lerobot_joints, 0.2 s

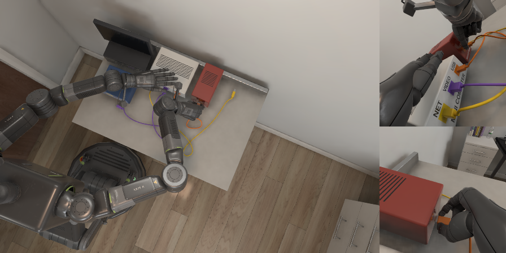R joints 79 54 -95 87 -143 85 -32, 567 -452 51, 47 -7 -88, -11 -99 2, 3, tips 10 37 123, 16 64 126, 7 46 63, -10 43 55, -22 42 51. L joints 67 -11 -70 47 70 -29 -21, 582 -249 68, 26 -34 -91, -38 83 -42, 29, tips 55 -104 75, 26 -143 97, 4 -153 102, -18 -145 97, -40 -123 85. Torso joints 314. Base. Camera 271 -523 1363, 14 5 -99, 35 -94 0
{"right_j1.pos": 79.4, "right_j2.pos": 54.3, "right_j3.pos": -95.5, "right_j4.pos": 87.1, "right_j5.pos": -142.6, "right_j6.pos": 85.4, "right_j7.pos": -31.6, "right_grip.pos": 3, "right_thumb_x.pos": 10.2, "right_thumb_y.pos": 36.8, "right_thumb_z.pos": 123.0, "right_index_x.pos": 15.9, "right_index_y.pos": 63.6, "right_index_z.pos": 126.3, "right_middle_x.pos": 6.6, "right_middle_y.pos": 45.6, "right_middle_z.pos": 62.7, "right_ring_x.pos": -9.9, "right_ring_y.pos": 43.4, "right_ring_z.pos": 55.4, "right_little_x.pos": -21.9, "right_little_y.pos": 42.1, "right_little_z.pos": 50.5, "left_j1.pos": 66.7, "left_j2.pos": -10.7, "left_j3.pos": -69.9, "left_j4.pos": 46.7, "left_j5.pos": 69.5, "left_j6.pos": -28.8, "left_j7.pos": -21.4, "left_grip.pos": 31, "left_thumb_x.pos": 55.4, "left_thumb_y.pos": -103.7, "left_thumb_z.pos": 74.5, "left_index_x.pos": 26.4, "left_index_y.pos": -142.8, "left_index_z.pos": 97.3, "left_middle_x.pos": 4.5, "left_middle_y.pos": -153.3, "left_middle_z.pos": 101.7, "left_ring_x.pos": -18.2, "left_ring_y.pos": -145.4, "left_ring_z.pos": 97.4, "left_little_x.pos": -39.8, "left_little_y.pos": -123.0, "left_little_z.pos": 85.1, "t1.pos": 313.7, "forward.pos": 0.0, "left.pos": 0.0, "turn_left.pos": 0.0}

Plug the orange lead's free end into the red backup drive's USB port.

{"right_j1.pos": 79.5, "right_j2.pos": 54.2, "right_j3.pos": -95.4, "right_j4.pos": 87.0, "right_j5.pos": -142.6, "right_j6.pos": 85.2, "right_j7.pos": -31.6, "right_grip.pos": 0, "right_thumb_x.pos": 12.2, "right_thumb_y.pos": 50.8, "right_thumb_z.pos": 119.0, "right_index_x.pos": 17.9, "right_index_y.pos": 48.6, "right_index_z.pos": 122.3, "right_middle_x.pos": 6.6, "right_middle_y.pos": 44.6, "right_middle_z.pos": 63.7, "right_ring_x.pos": -9.9, "right_ring_y.pos": 43.4, "right_ring_z.pos": 56.4, "right_little_x.pos": -21.2, "right_little_y.pos": 41.2, "right_little_z.pos": 51.3, "left_j1.pos": 66.7, "left_j2.pos": -10.7, "left_j3.pos": -69.9, "left_j4.pos": 46.7, "left_j5.pos": 69.6, "left_j6.pos": -28.8, "left_j7.pos": -21.5, "left_grip.pos": 31, "left_thumb_x.pos": 55.4, "left_thumb_y.pos": -103.3, "left_thumb_z.pos": 75.0, "left_index_x.pos": 26.3, "left_index_y.pos": -142.9, "left_index_z.pos": 97.2, "left_middle_x.pos": 4.5, "left_middle_y.pos": -153.8, "left_middle_z.pos": 101.9, "left_ring_x.pos": -18.4, "left_ring_y.pos": -145.0, "left_ring_z.pos": 97.6, "left_little_x.pos": -39.8, "left_little_y.pos": -122.9, "left_little_z.pos": 85.1, "t1.pos": 313.7, "forward.pos": 0.1, "left.pos": 0.0, "turn_left.pos": 0.0}
